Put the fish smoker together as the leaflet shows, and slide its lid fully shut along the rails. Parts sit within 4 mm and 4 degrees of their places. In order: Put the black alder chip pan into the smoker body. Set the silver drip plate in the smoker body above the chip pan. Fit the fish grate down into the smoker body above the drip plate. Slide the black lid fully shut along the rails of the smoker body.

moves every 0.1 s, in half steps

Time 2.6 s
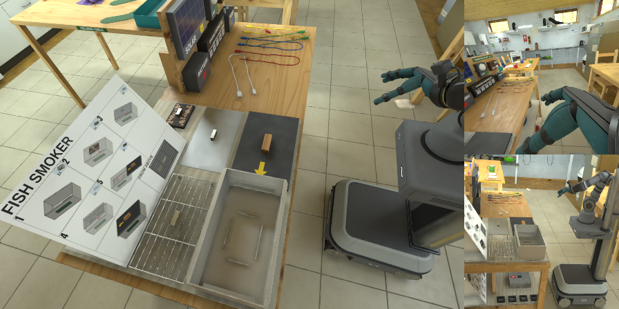C555 R582594364433565537550503586081t513490603i520589604m505590605e674558350

R499500502
hold
Ri501500500
Rm501500500
Ri502500500m502500500
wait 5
R499500504498500499500
R499504504496498495500
R500510507493496488500
R502518508489490481500
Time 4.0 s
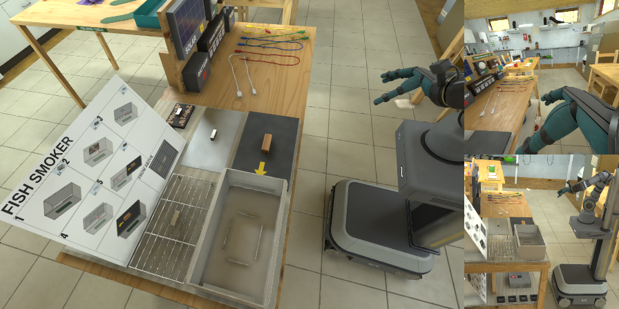C555 R582595364435567535550503587081t513490603i520589604m505590605e674558351

R503526509483486472500
R505532510477480466500
R507538512470474459500
R507544507463464454500
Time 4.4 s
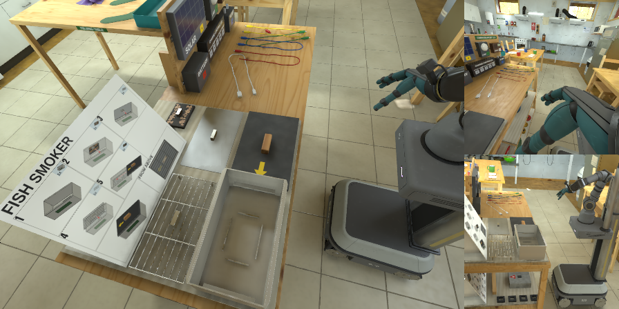C555 R583600365445581521542505591081t513490603i520589604m505590605e675557353

R508546503456456454500
R508546495450448456500
R507542490444440461500e504494538
R503536485443432467500e502494542
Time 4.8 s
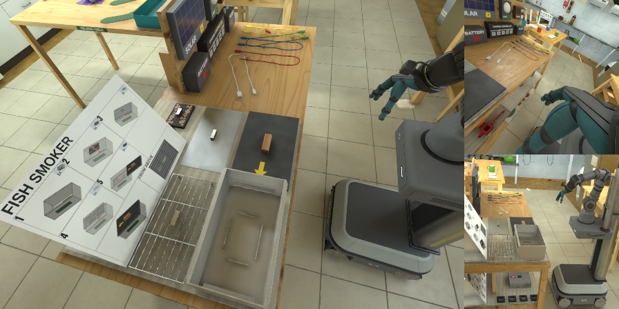C555 R585608363467593485519522596081t513490603i520589604m505590605e676557358

R500528481439424477500e499494545
R496518481437420490500e499496542
R489508483437420502500e498496544
R483500489439422517500e496498543
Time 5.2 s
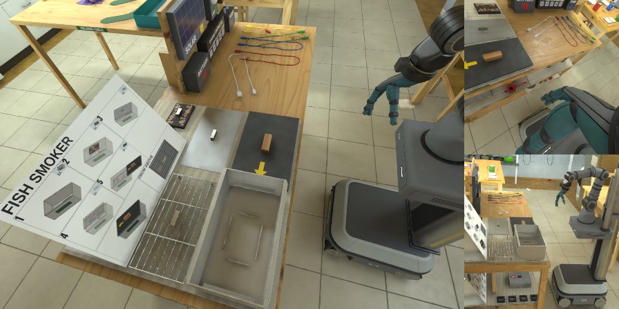C555 R586612358491582444482554582081t513490603i520589604m505590605e676556365

R478492497443424529500e495498544
R473486509448430543500e494500542
R468484520456440553500e493500541
R464484534465450561500e492502538
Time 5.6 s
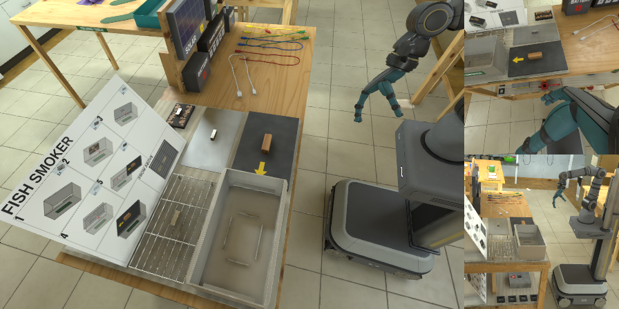C555 R582610358505561421442566548081t513490603i520589604m505590605e674556372

R462486544475462565500e490502537
R459492555483472566500e490502534
R461496563492480564500e489502531
R462502569498488561500e489502528
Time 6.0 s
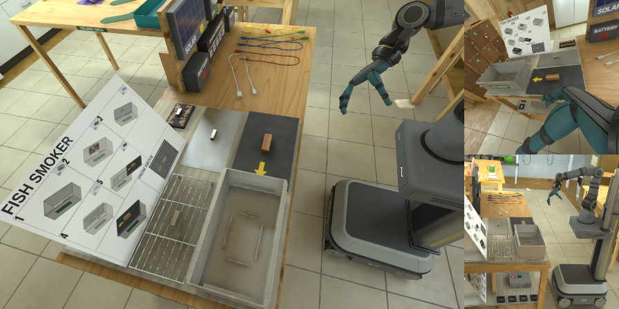C555 R576608365501552415414544527081t513490603i520589604m505590605e673556377

R467506572504496555500e491502525
R470510571509502549500e493502522
R475512567511506541500e492502519
R481514562514506533500e495502516
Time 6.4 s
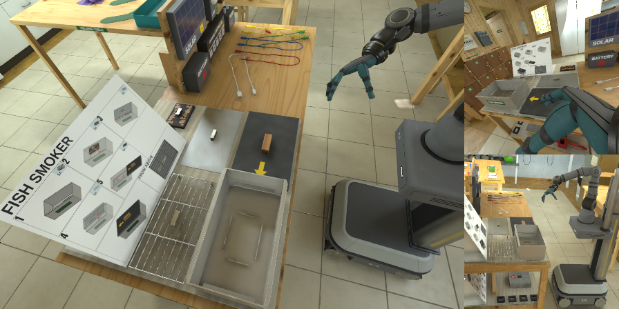C555 R571609377486553417405517527081t513490603i520589604m505590605e671556381

R485514552514506526500
R489512543513506520500
R493510533509506515500
R496506521
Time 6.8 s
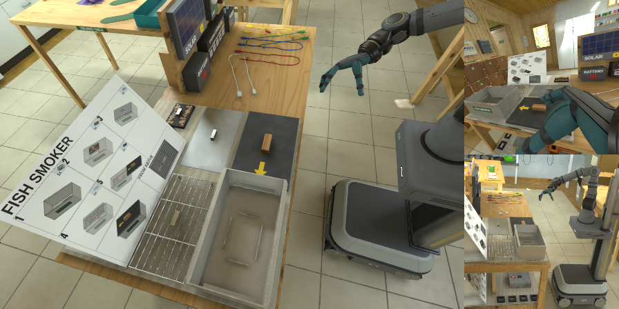C555 R568611384476557421405502531081t513490603i520589604m505590605e670556383

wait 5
R499500502
hold
hold
hold
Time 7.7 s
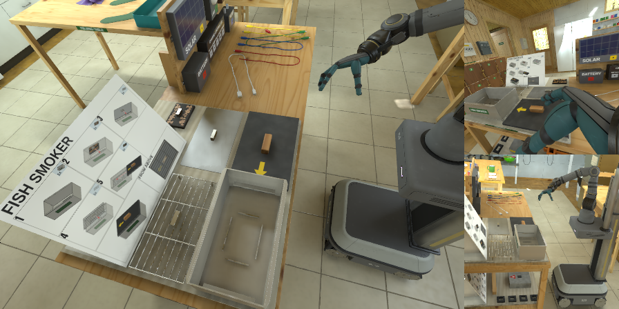C555 R568611386474557422405500531081t513490603i520589604m505590605e670556383

B504500500
B513500502
B525501504
B538502505
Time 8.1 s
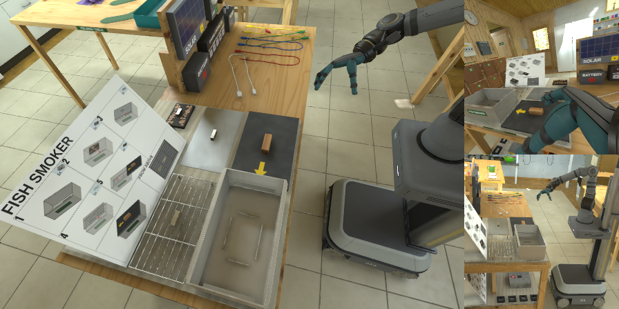C555 R564611387475557422405500531081t513490603i520589604m505590605e664556384

B548502506
B557502507
B562502508
B566503508
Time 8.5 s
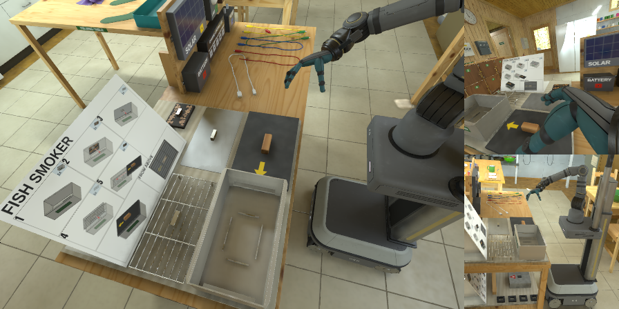C555 R541611391476557421404500529081t513490603i520589604m505590605e642556391

B566503508
B563502508
B557502508
B549502507
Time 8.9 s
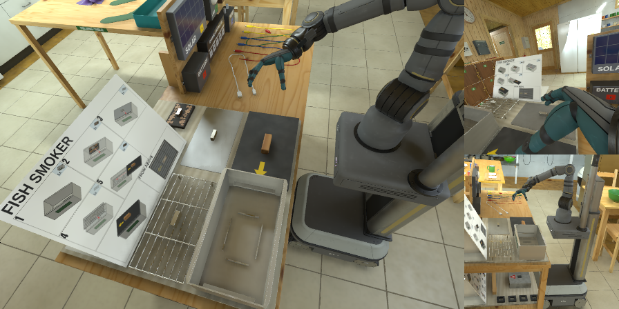C555 R515612395478557421404500527081t513490603i520589604m505590605e616556397

B540502505
B528501503
B515500502
hold
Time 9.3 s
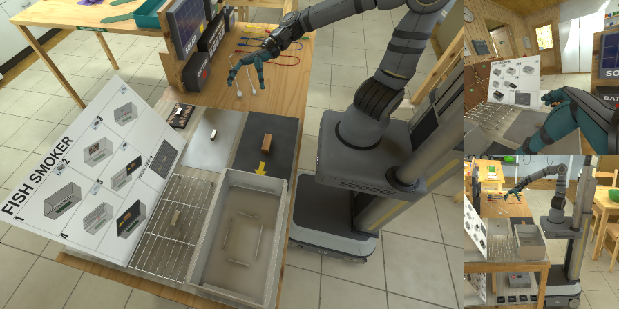C555 R502612397479557421403500526081t513490603i520589604m505590605e604556400

hold
hold
hold
R496500502t500501500m500499500
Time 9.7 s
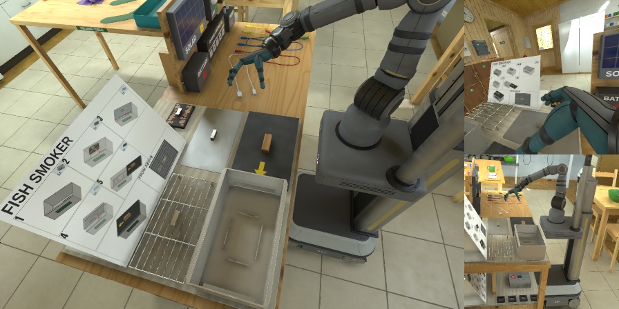C555 R502611397479557421403500526081t513490603i520589604m505590605e604556400

R488500504503500499500
R474500507507500497500
R449500512512500496500
R426496518522500495500e372496393
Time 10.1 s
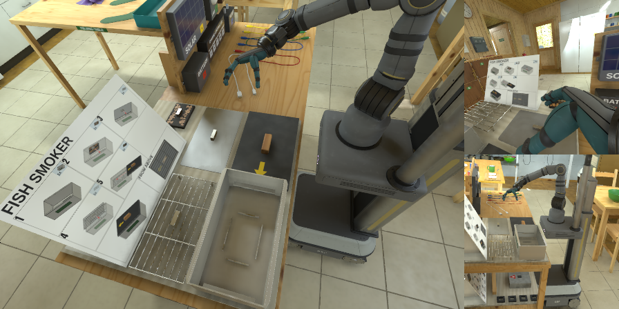C555 R499612398480560422403501526081t513491603i520589604m505589605e598555397

R399492523530500494500e342516373
R383494526539500492500t500507501i500495501m500497500e341538389
R381500525540500490500t500513501i500489501m500492500e360552425
R389502523543500490500t500515501i500486501m500488500e387554453
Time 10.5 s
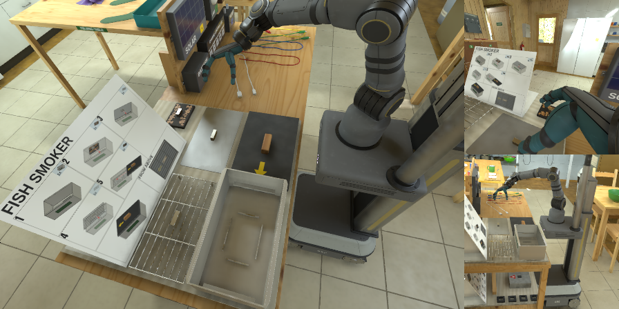C555 R480611403484577438403500525070t513499604i520581606m505584605e573559378

R410502518543500490500t500513500i500488500m500488500
R424508515544502491500t500513500i500489500m500488500
R426528514539502492500t500514500i500489500m500488500
R420550517533502493500t500507500i500489500m500488500
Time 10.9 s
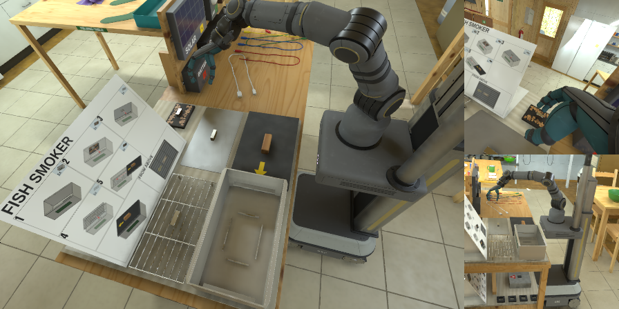C555 R467614406489590457403501525040t513515605i520566606m505568605e560567374

R412572521523500494500t500505500i500493500m500488500
R407586525517500497500t500503500i500494500m500495500
R409594526m500496500e421586530
R409596526506502502500i500497499m500498499
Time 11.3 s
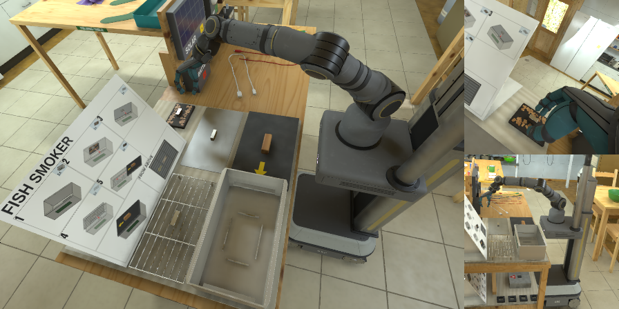C555 R453626409492594466403501525029t513518605i520560606m505561605e547579376

R414592525t501513497i499493498m500492498
R423582524t500503500i500498500m500498500
R442564519t500499501i500502501m500501501
R461544513t499495501
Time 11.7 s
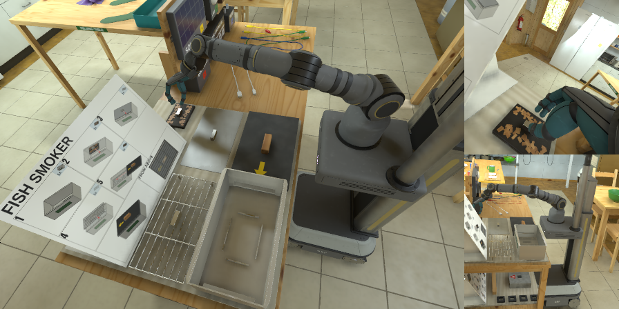C555 R440641413492594467403501526023t513522605i520557605m505558605e537594384

R478522507499500502500
hold
Rt500499500
R499500502
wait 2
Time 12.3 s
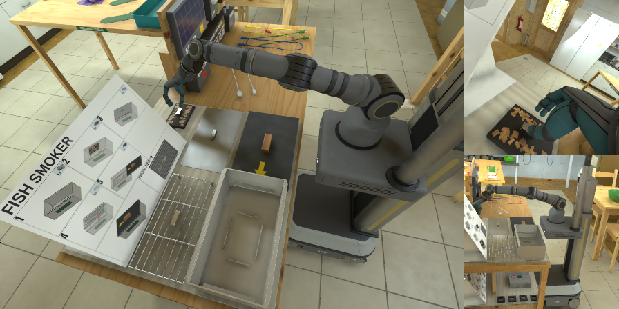C555 R438643414492594467403500525026t513520605i520559606m505559605e536597387

hold
hold
hold
R501498503
hold
hold
R502498501
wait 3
R503506499
R507516497
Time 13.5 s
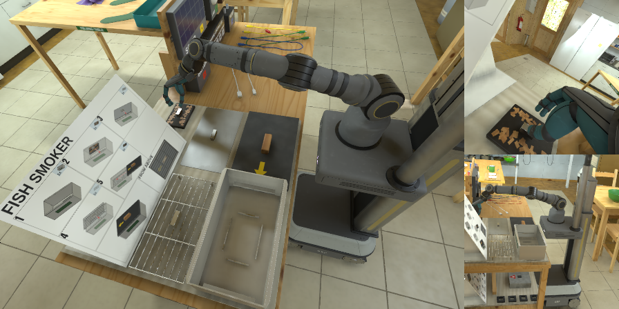C555 R438643414492594467403500526026t513520605i520559606m505559605e536597387

R507532497
R507542497
R504542498
R503534499
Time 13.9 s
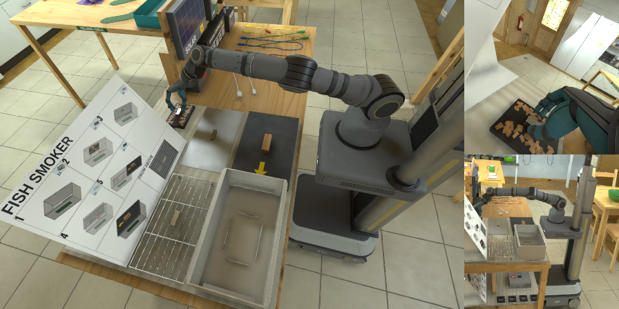C555 R439649413491594467403500526026t513520605i520559606m505559605e536598386

hold
R500510500
hold
hold
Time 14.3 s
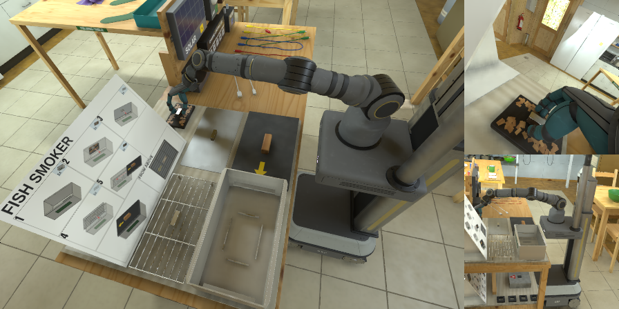C555 R439652413492594467403500525026t513520605i520559606m505559605e536598386

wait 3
R502500501499500502500t500503499i500498499m500498499
Rt501508499i500495499m500496499
Rt500505500i500495500m500495500
hold
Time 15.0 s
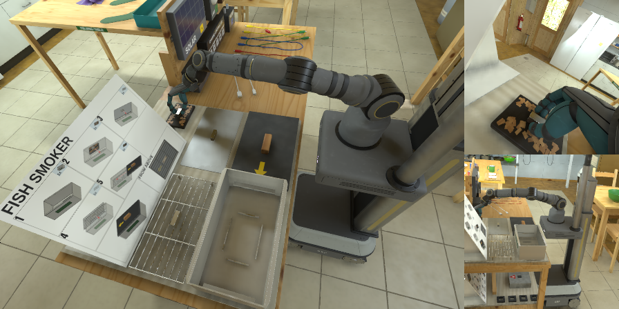C555 R439652413491594467403500526017t513525604i520555605m505555605e536598385

Rt500502500i500496500m500496500
Rt500503500i500495500m500495500
Rt500504500i500495500m500495500
Ri500495500m500495500
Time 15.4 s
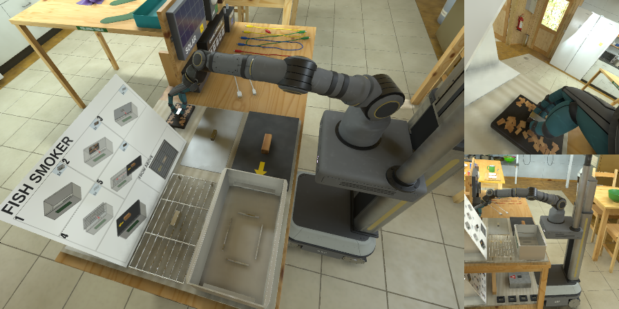C555 R439652413491594467403500526010t513527604i520550606m505550605e536598385

Rt500501500i500499500m500499500
Rt500506498i499497498m500497498
Rt501513496i499494498m500495497
R502498501t501516494i499493497m499493496
R503486499
R509474497i499492497m499492497
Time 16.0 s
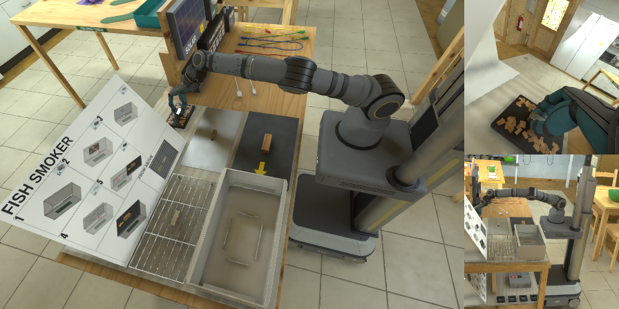C555 R439652413491594467403500526007t513529604i520549605m505549605e536598385

R533456483t502515495e521456461
R558444469501500498500e538430439
R582434451e556412422
R594430437502500497500
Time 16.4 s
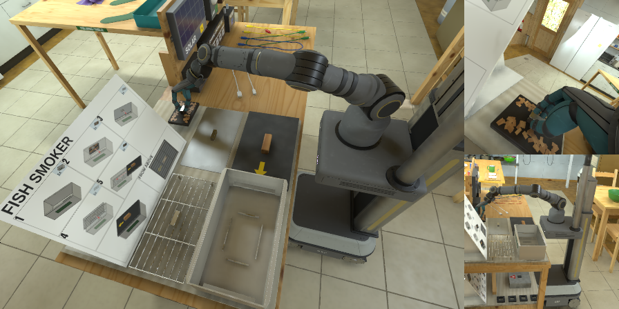C555 R446644409491594467403500526007t513529604i520549605m505549605e541588377

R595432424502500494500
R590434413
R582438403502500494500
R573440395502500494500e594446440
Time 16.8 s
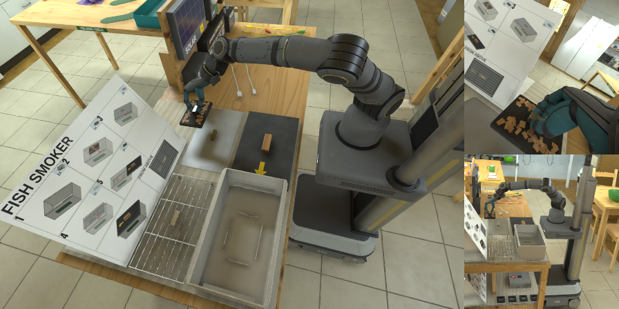C555 R461633395493594468403501526007t513529604i520549605m505549605e555574365

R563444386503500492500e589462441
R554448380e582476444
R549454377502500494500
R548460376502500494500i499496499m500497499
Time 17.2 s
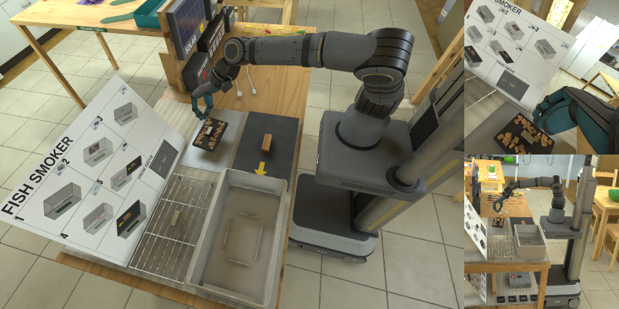C555 R470625376496595469404504526000t514538602i520544604m504543603e570569356

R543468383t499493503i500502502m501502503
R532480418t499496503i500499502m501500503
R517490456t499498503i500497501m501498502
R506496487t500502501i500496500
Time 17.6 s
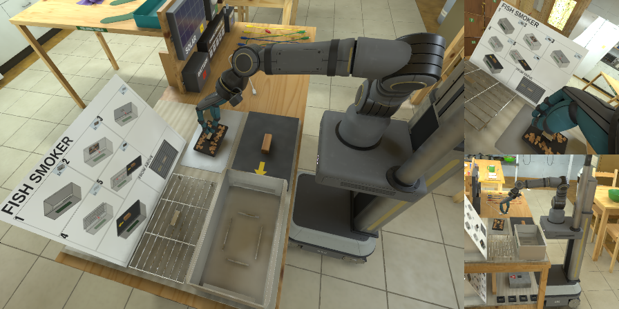C555 R476621360497595470404506526000t513534605i520545606m505543606e579568350

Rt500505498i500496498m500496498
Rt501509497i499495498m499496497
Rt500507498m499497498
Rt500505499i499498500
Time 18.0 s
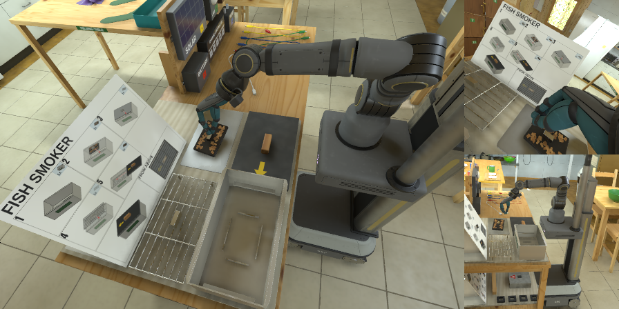C555 R476621360498595470404506526000t513536605i520542605m505542605e579568350

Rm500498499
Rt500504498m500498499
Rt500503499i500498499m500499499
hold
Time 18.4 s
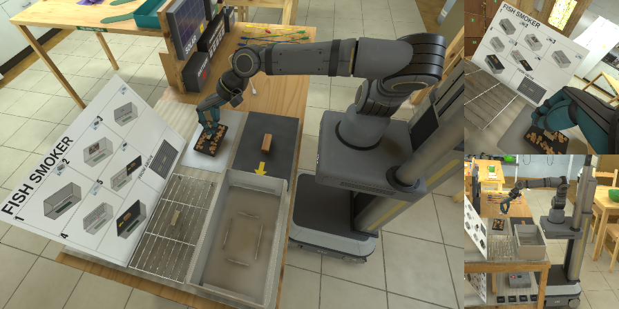C555 R476621360498595470404506526000t512535605i520541605m505542605e579568350

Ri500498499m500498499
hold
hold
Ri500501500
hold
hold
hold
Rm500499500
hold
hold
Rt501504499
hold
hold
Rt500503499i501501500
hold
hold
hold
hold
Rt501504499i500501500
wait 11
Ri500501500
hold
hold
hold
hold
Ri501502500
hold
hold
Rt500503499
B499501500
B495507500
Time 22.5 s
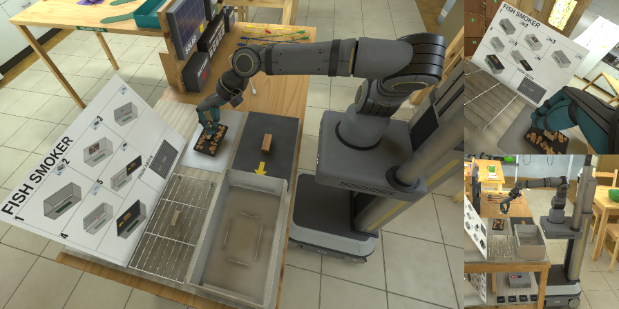C555 R476621360498595470404506526000t512534605i520540605m506542606e579568350

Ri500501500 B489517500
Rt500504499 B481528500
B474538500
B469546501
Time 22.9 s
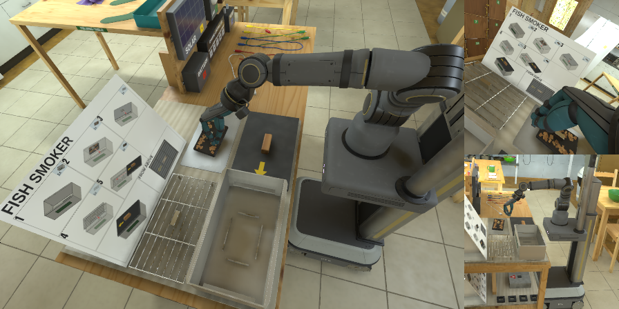C555 R480621348498595470404506526000t512534605i520540605m506542606e583568338

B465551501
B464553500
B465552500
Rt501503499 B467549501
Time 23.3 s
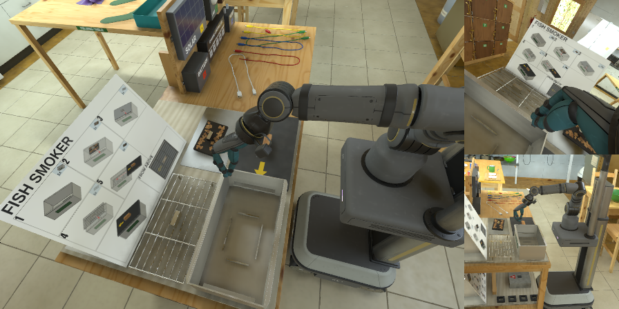C555 R489621322498595470404506526000t512534605i520540605m506542606e592568313

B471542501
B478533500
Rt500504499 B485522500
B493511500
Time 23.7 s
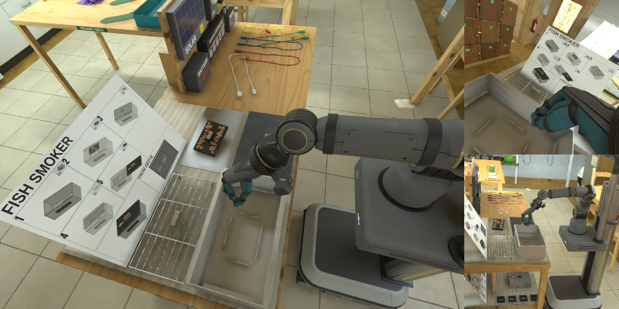C555 R495621306498595470404506526000t512534605i520540605m506542606e597568296

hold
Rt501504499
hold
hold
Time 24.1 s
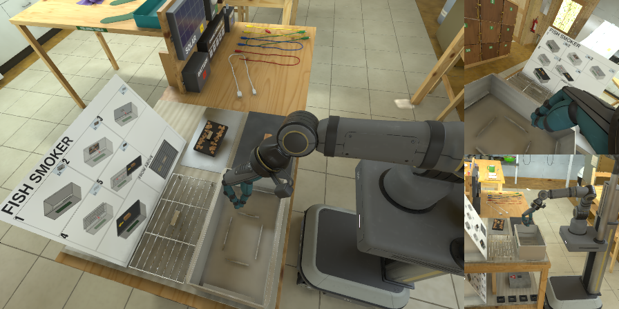C555 R495621305498595470404506526000t512534605i520540605m506542606e597568295

hold
hold
R496500514
R491500528502502501500
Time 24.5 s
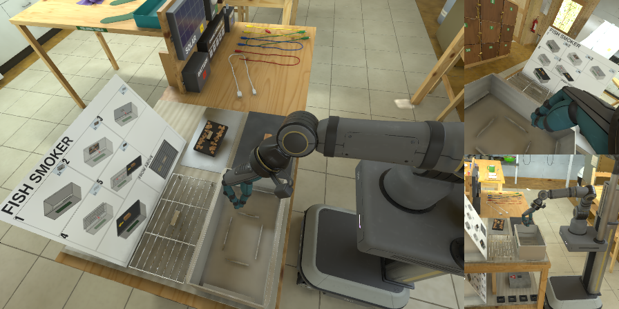C555 R495621306498595470404506526000t512534605i520540605m506542606e597568295

R481498555506504502500
R473498578509506501500t500503499
R464498603513510502500t500499499i501506501m500503500
R458500616515512503500t500491500i502512502m500511500
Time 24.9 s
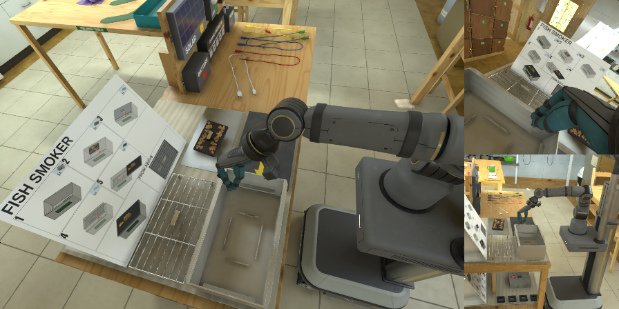C555 R490621319496597475405504530000t512533605i520541605m506543605e592568298

R455502624518512505500t501487500i501515501m500515500e439520520
R454506625518512505500t501488500i501515501m500513500e438524522
R456516626517512504500i499510499e434526528
R455528624512510503500i499507499e432528539
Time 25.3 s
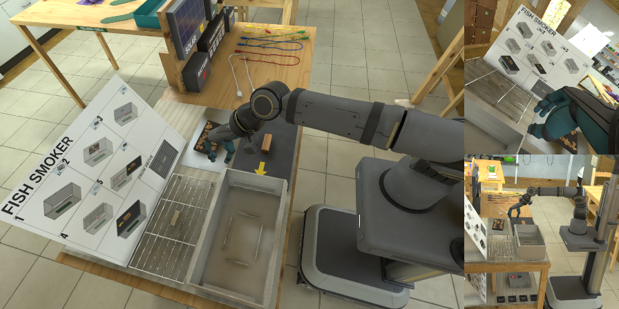C555 R483622339493599485407499536023t513521605i520556606m506558605e582572302

R458538623509508504500e431530548
R457544620508506503500
R458550619
R460554617503502502500
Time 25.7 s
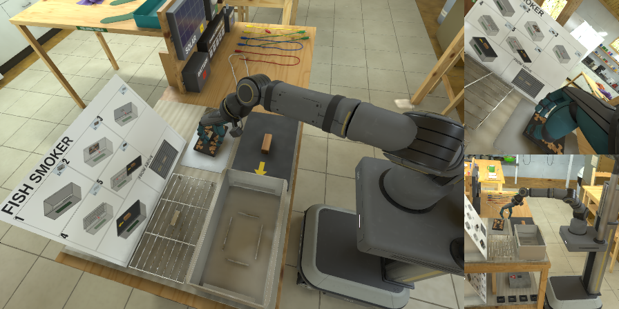C555 R476630359492599489408497539025t513520605i520559606m506558605e571577311

R461556611
R466552600
R474540576
R483528551
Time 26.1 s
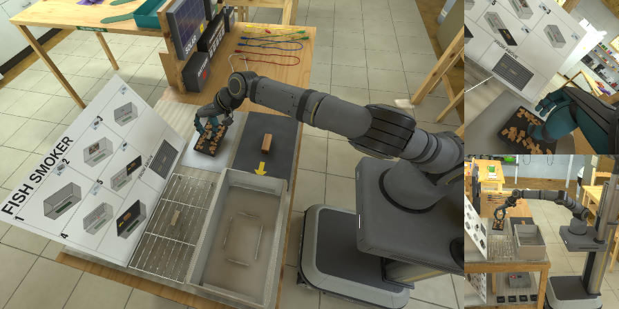C555 R470638374491599490408496539025t513520605i520559606m506558605e562584323

R490516527
hold
R497502505
hold
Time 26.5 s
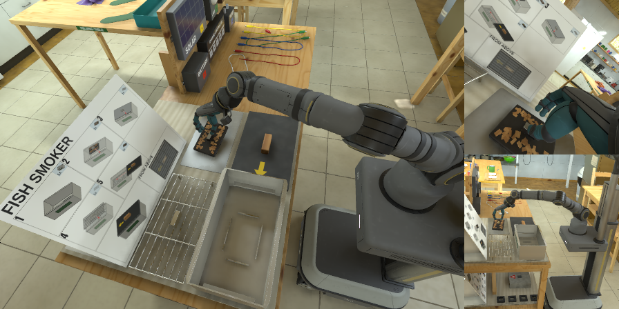C555 R469639377491599490408496539025t513520605i520559606m506558605e560586326

hold
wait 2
R502506501501500498500
R502516504501502498500
R505530508
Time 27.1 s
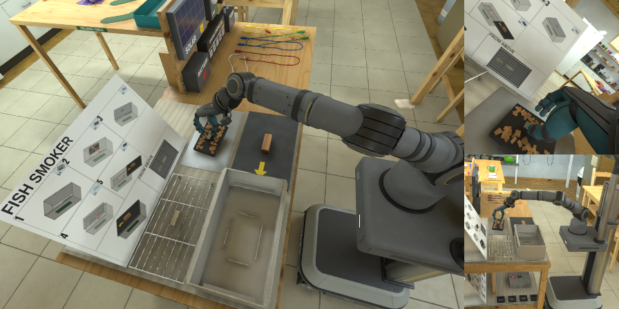C555 R470641377491599490408496540025t513520605i520559606m506558605e560587326

R503540509501502498500e491518496
R505538510501502498500
R505532508
hold
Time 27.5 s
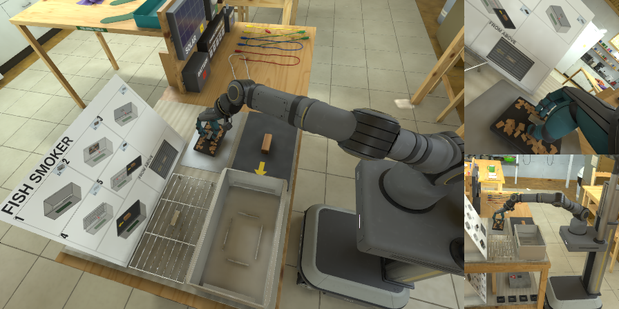C555 R470647378492599491409497541025t513520605i520559606m506558605e559589325

R501510503501500498500
hold
hold
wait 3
R502500501t500502500i500498500m500498500
